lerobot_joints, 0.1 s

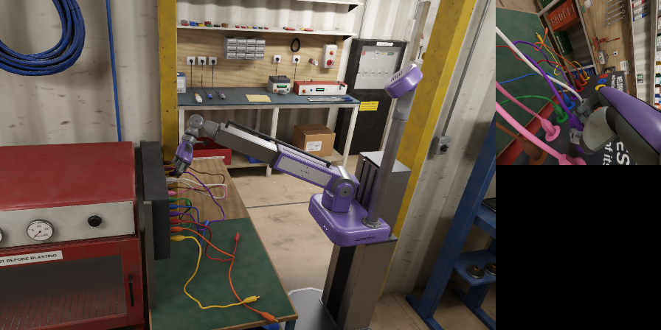R joints 15 110 259 40 -90 -109, 816 -80 389, 52 -6 -85, 1 100 -7, 15, tips 12 33 121, 24 63 123, 7 64 123, -8 29 64, -17 30 56. Torso joints 703. Base. Camera 967 1343 1157, -28 -85 -45, -96 28 8
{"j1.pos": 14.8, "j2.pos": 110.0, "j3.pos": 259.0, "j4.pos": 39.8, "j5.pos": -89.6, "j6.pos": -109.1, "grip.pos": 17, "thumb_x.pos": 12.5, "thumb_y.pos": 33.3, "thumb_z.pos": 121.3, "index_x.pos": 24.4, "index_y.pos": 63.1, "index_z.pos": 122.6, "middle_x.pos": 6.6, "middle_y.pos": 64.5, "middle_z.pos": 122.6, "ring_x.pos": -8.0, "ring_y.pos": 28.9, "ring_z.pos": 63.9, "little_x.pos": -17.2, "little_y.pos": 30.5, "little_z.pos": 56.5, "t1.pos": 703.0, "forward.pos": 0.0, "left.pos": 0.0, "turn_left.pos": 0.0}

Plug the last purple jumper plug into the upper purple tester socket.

{"j1.pos": 14.8, "j2.pos": 110.1, "j3.pos": 258.6, "j4.pos": 39.8, "j5.pos": -89.7, "j6.pos": -109.0, "grip.pos": 0, "thumb_x.pos": 15.4, "thumb_y.pos": 52.3, "thumb_z.pos": 114.3, "index_x.pos": 22.6, "index_y.pos": 52.0, "index_z.pos": 119.9, "middle_x.pos": 5.6, "middle_y.pos": 53.5, "middle_z.pos": 118.6, "ring_x.pos": -8.5, "ring_y.pos": 29.1, "ring_z.pos": 62.2, "little_x.pos": -16.5, "little_y.pos": 30.5, "little_z.pos": 57.2, "t1.pos": 703.1, "forward.pos": -0.1, "left.pos": 0.2, "turn_left.pos": 0.0}
